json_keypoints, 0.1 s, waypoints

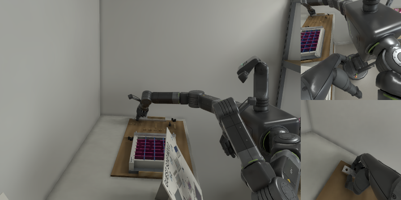R 454 -779 8, 24 -5 -97, -18 -98 1, 8, tips 18 29 107, 18 62 108, 7 44 68, -10 40 61, -21 40 55. L 193 198 202, -51 28 -81, 5 95 30, 96, tips 15 12 123, 21 -106 124, 4 -106 125, -13 -107 122, -28 -104 102. Base. Camera 730 1139 659, -18 -95 -25, -98 18 4
{"right": {"points": [425.2, -772.4, 124.1, 456.5, -764.9, 7.6, 451.4, -792.9, 7.9], "thumb": [17.9, 29.4, 106.8], "index": [18.2, 62.0, 108.2], "middle": [6.6, 43.7, 68.3], "ring": [-9.8, 40.4, 60.7], "little": [-21.0, 40.1, 54.9]}, "left": {"points": [254.2, 164.0, 299.2, 196.1, 253.0, 218.8, 190.1, 142.3, 184.4], "thumb": [15.1, 12.0, 123.1], "index": [21.1, -105.7, 124.2], "middle": [4.0, -106.2, 125.3], "ring": [-12.5, -106.9, 121.5], "little": [-28.1, -104.4, 102.2]}, "base": [0.0, 0.0, 0.000]}

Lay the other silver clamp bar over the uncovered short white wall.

{"right": {"points": [438.3, -774.7, 124.8, 468.0, -771.2, 8.2, 464.3, -790.9, 8.3], "thumb": [18.6, 37.5, 102.3], "index": [19.9, 51.6, 102.7], "middle": [6.6, 43.7, 64.4], "ring": [-9.8, 41.4, 56.8], "little": [-21.2, 41.0, 52.2]}, "left": {"points": [254.5, 163.9, 299.0, 196.3, 252.9, 218.5, 190.3, 142.2, 184.2]}, "base": [0.4, -0.4, -0.001]}
